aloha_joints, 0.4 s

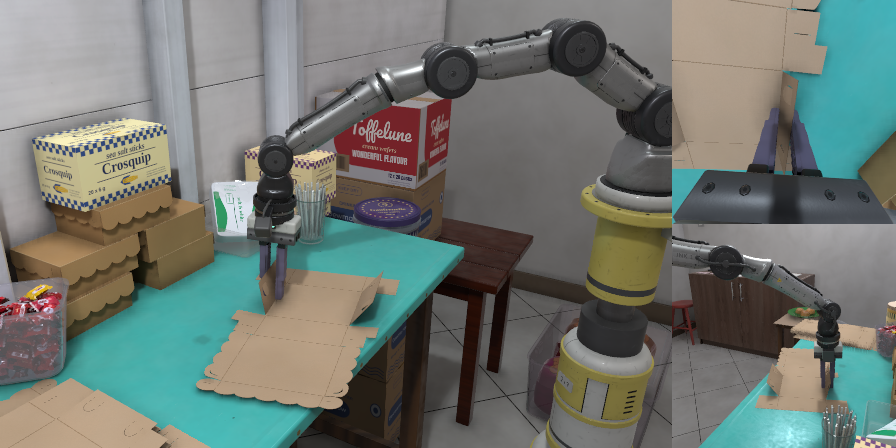R joints 11 57 35 31 -1 55 106, 599 -125 16, 5 -3 -100, 89 -45 6, 13. Camera 732 790 510, -24 -90 -37, -97 26 1
[0.199, 0.994, 0.608, 0.533, -0.020, 0.952, 1.856, 0.17]

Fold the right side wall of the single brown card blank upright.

[0.179, 0.792, 0.804, 0.663, -0.107, 0.667, 1.942, 0.20]
